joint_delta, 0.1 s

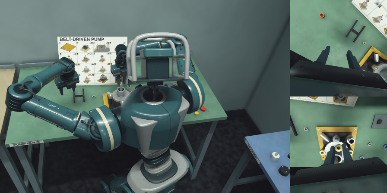R joints 107 28 -104 101 -76 81 77, 441 -86 133, 0 0 -100, -12 -99 0, 23. L joints 122 47 -119 110 -85 71 59, 481 213 162, 26 0 -97, 0 -100 0, 54. Torso joints 350. Base. Camera -550 465 1082, 59 -44 -68, -54 -84 7

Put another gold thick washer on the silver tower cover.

R483488493494483485495491 L500501500500500500500500 B500500500
